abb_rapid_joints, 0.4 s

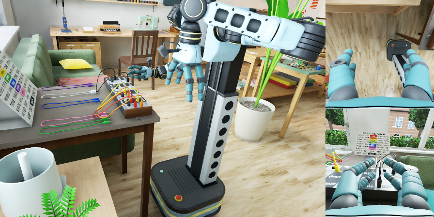R joints -57 1 19 111 -13 43 113, 298 -344 111, 100 1 9, 0 -100 7, 18, tips 18 -17 131, 19 17 131, -19 17 131, -19 -17 131. L joints 90 88 -78 122 -83 101 -55, 367 362 291, 0 0 -100, 0 -100 0, 112, tips 19 66 131, 19 -66 131, -19 -66 131, -19 66 131. Torso joints 759. Base. Camera 699 867 525, -42 -79 -46, -90 43 8
T_ROB_R: MoveAbsJ [-56.8,1.0,19.5,111.2,-12.5,42.9,112.9], vmax, fine, tool0;
T_ROB_R: g_MoveTo 17.9;
T_ROB_R: Set_thumb [18.2,-17.1,131.1];
T_ROB_R: Set_index [18.6,17.0,130.8];
T_ROB_R: Set_middle [-18.6,17.3,130.8];
T_ROB_R: Set_ring [-18.6,-17.3,130.8];
T_ROB_L: MoveAbsJ [90.1,88.2,-77.6,122.5,-83.1,100.6,-55.1], vmax, fine, tool0;
T_ROB_L: g_MoveTo 111.7;
T_ROB_L: Set_thumb [18.6,66.1,131.0];
T_ROB_L: Set_index [18.6,-66.1,131.0];
T_ROB_L: Set_middle [-18.6,-66.1,131.0];
T_ROB_L: Set_ring [-18.6,66.1,131.0];
Set_torso [758.5];
Set_base [0.0,0.0,0.0];

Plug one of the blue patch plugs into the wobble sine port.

T_ROB_R: MoveAbsJ [-55.5,-1.3,10.6,132.9,-11.4,9.7,115.3], vmax, fine, tool0;
T_ROB_R: g_MoveTo 17.6;
T_ROB_R: Set_thumb [18.2,-17.0,131.1];
T_ROB_R: Set_index [18.6,16.3,131.0];
T_ROB_R: Set_middle [-18.6,16.4,131.1];
T_ROB_R: Set_ring [-18.6,-16.8,130.8];
Set_base [-0.2,-0.1,0.0];
